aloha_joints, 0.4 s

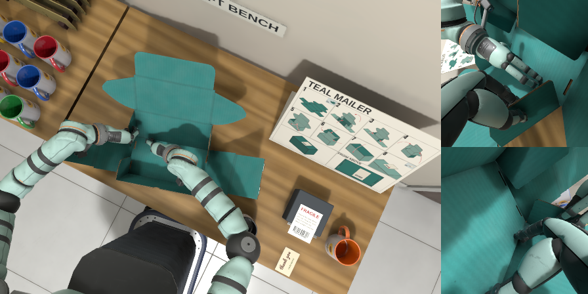R joints 63 24 -67 74 83 -46 -32, 531 46 13, 33 3 -94, -3 100 2, 81, tips 13 -9 103, 18 86 105, 5 91 104. L joints 37 40 -27 97 84 -71 -43, 541 155 77, 47 2 -88, -4 100 0, 0, tips 12 -34 104, 17 -43 105, 3 -43 105. Torso joints 249. Base. Camera 478 -181 1090, 10 4 -99, 31 -95 -1
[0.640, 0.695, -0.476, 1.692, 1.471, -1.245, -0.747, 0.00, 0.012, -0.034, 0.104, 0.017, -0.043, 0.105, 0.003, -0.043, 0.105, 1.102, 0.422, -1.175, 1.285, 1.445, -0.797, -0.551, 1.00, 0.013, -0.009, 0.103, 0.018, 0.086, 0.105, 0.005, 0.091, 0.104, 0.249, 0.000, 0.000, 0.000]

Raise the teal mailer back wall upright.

[0.495, 0.705, -0.469, 1.844, 1.323, -1.149, -0.765, 0.00, 0.020, -0.071, 0.081, 0.016, -0.022, 0.092, 0.004, -0.029, 0.097, 1.107, 0.403, -1.181, 1.240, 1.451, -0.801, -0.560, 0.84, 0.015, -0.005, 0.104, 0.018, 0.084, 0.106, 0.003, 0.090, 0.106, 0.248, 0.000, 0.000, 0.000]
